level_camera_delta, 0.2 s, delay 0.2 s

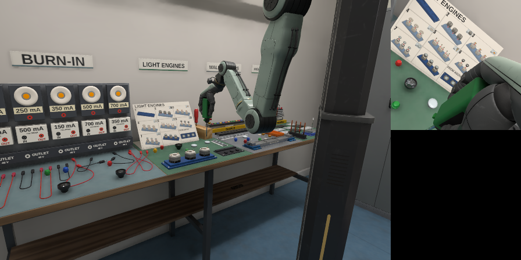R 68 196 1199, 0 100 1, -56 -1 83, 36, tips 20 29 149, 31 84 150, 8 84 150, -14 52 68. Base. Camera 1233, 0 24 97, 100 -2 0

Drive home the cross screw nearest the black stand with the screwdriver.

R500517432499502500485t503527493i498486496m499488496r500500500 B500500500
